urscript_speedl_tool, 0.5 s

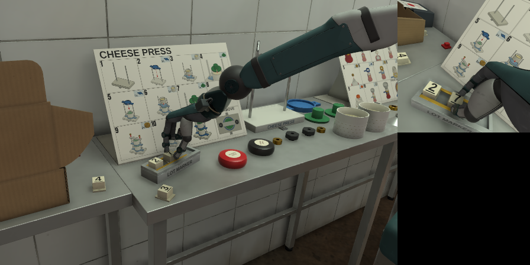R -49 383 749, -23 95 -21, -73 -3 68, 11, tips 15 28 124, 16 62 125, 6 45 63. Base. Camera 430, 2 40 92, 100 -5 0

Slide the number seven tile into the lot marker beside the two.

speedl(in_tool([0.032, -0.004, 0.011, 0.00, 0.04, 0.00]), a=5)
rq_move(255)
set_thumb([0.000, 0.000, 0.000])
set_index([0.000, 0.000, 0.000])
set_middle([0.000, 0.000, 0.000])
set_base([0.000, 0.000, 0.000])
